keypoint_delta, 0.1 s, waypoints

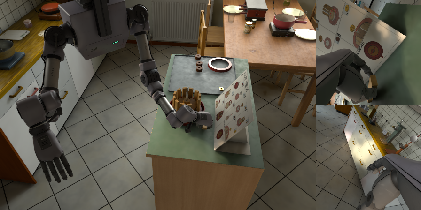R -360 747 521, 0 100 0, 56 0 -83, 96, tips 15 -12 123, 26 105 124, 5 106 125, -16 106 122, -40 102 103. L 236 1069 979, 11 89 45, -99 8 8, 13, tips 15 -26 125, 22 -63 126, 5 -44 71, -11 -40 63, -27 -38 57. Base. Camera 1929, -2 67 74, 100 3 0

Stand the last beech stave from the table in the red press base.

R500500501 L508469531512499500487501502t500496500i499502500m500500500r500500500l500500500
